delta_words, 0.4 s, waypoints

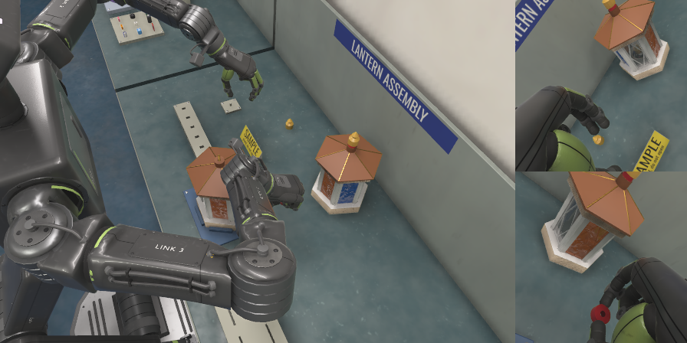R 64 823 527, 3 100 1, 94 -3 33, 8, tips 18 31 107, 18 62 108, 7 45 63, -10 42 56, -22 42 51. L -46 722 817, 0 100 0, -99 -1 11, 44, tips 15 -17 125, 23 -75 125, 6 -76 125, -10 -40 66, -21 -39 59. Base. Camera 1731, 0 80 61, 100 0 0

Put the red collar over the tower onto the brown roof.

R left 133 up 96 away 32 tipaway 0 close 8t500505497i501493497m500500500r500500500l501499501 L right 0 tipaway 0 open 1t500500500i500500500m500500500r500500500l500500500 B500500500
